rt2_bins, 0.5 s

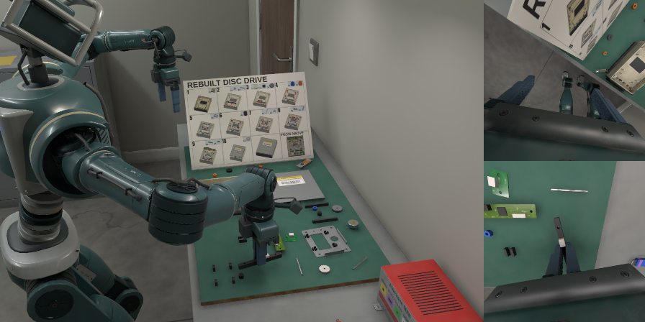R 375 -374 50, -1 0 -100, -13 -99 0, 8. L 412 238 237, 0 0 -100, 0 -100 0, 110. Base. Camera -63 -1109 762, 42 78 -47, 87 -49 -3

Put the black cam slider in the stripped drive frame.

0 134 171 138 128 128 184 255 128 128 128 128 128 128 0 128 128 128
